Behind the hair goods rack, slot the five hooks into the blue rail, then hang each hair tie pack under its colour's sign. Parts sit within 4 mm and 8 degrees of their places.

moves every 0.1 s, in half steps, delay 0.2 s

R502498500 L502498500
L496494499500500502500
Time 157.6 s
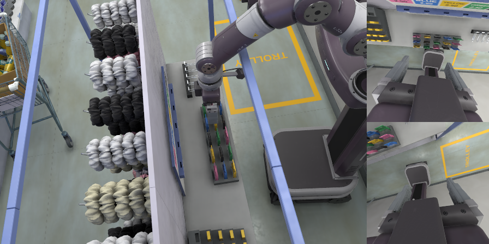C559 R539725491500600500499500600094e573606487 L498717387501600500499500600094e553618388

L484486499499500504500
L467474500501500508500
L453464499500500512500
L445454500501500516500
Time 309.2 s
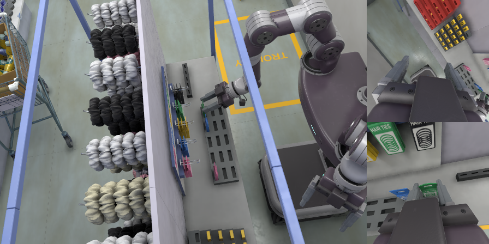C559 R486793441414550489487500599043e540695447 L564717303476592469421500561094e619647373

R504498501
R504496501
R504486501
R502472500
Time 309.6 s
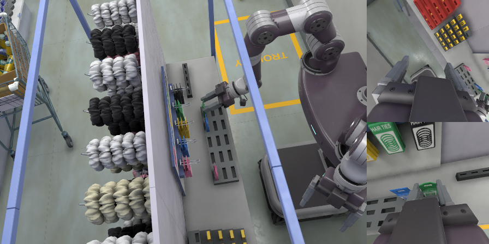C559 R486793441414550489487500599043e540695447 L564717303476592469421500561094e619647373

R500448500
R502428500
R502412500
R500404500
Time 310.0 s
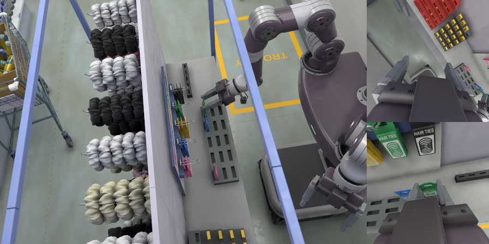C559 R487784441414550489487500599043e546685448 L564717303477592469421500561094e619647373

R498410489
R495424475
R490448455
R485472438
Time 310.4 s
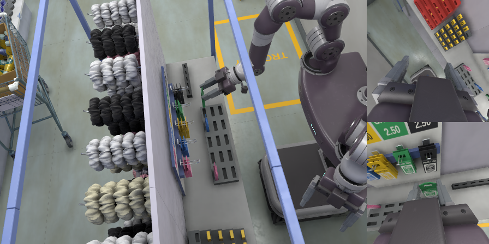C559 R487765439414550489487500599043e558669448 L564717303476592469421500561094e619647373

R481488439
R481494450
R484498466
R489498482
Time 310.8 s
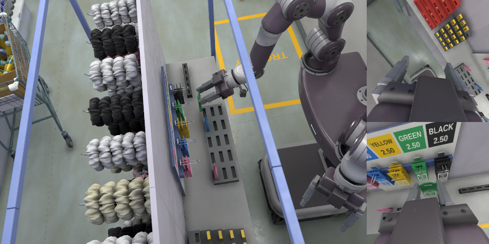C559 R483760427414550489488500599043e560668442 L564717303476592469421500561094e619647373

R495498493
hold
hold
hold
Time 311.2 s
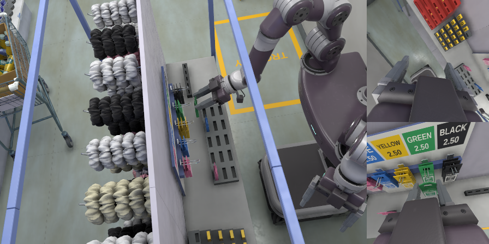C559 R481759423414550489487500599043e559668440 L564717303476592469421500561094e619647373

hold
hold
R501498504
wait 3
R492500499
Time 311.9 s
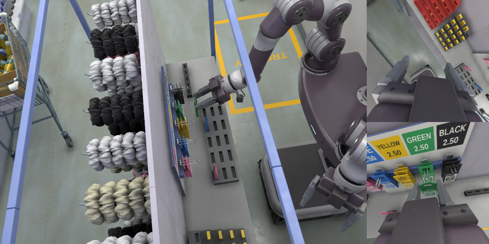C559 R481759424414550489487500599043e559668440 L564717303476592469421500561094e619647373

R484500497
R480500496
R480500496
R476502496
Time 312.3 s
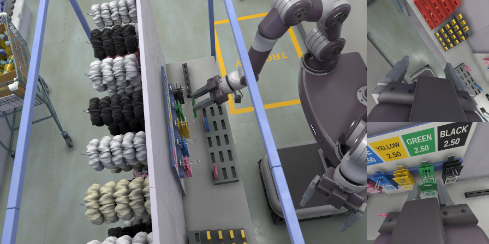C559 R478760423414550489487500599043e557669440 L564717303476592469421500561094e619647373

R476506498
R474504497
R474502497
R480502498
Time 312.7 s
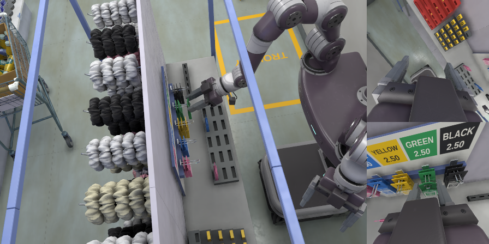C559 R472761422414550489487500599043e554672439 L564717303476592469421500561094e619647373

R490500500500500502514
R496498499
hold
hold
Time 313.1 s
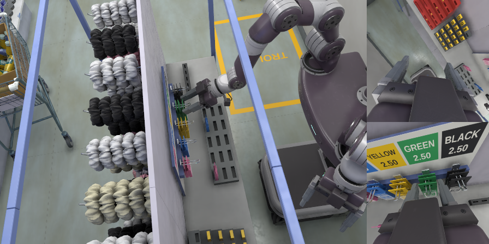C559 R469761422414549489488500599057e552673439 L564717303476592469421500561094e619647373

hold
hold
R514502503
R528506505
